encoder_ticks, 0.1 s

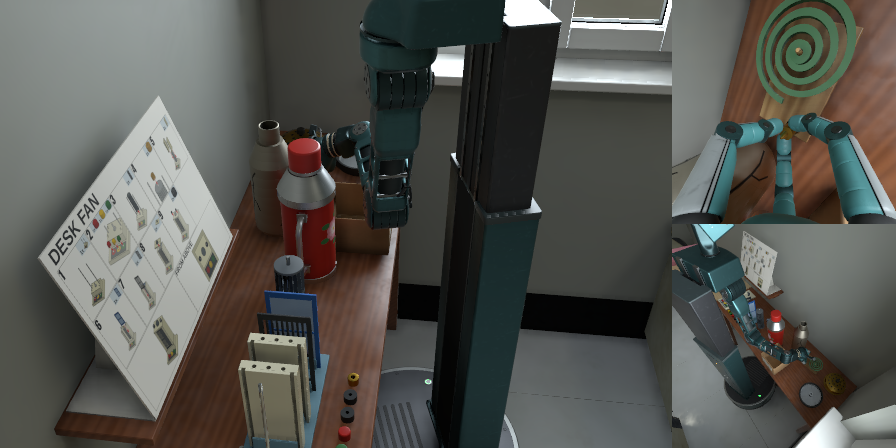R joints 91 8 93 64 -73 109, 231 -418 50, 45 -21 -87, -79 35 -49, 11, tips 0 -10 149, 13 8 151, -13 8 152. Torso joints 659. Base. Camera 353 1135 1094, -11 -79 -60, -99 16 -3
3088,2137,3108,2782,1217,3285,11,0,-10,149,13,8,151,-13,8,152,659,0,0,2048

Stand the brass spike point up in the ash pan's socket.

3088,2139,3137,2774,1203,3314,0,0,-5,145,-4,-2,141,4,-2,141,659,0,0,2048
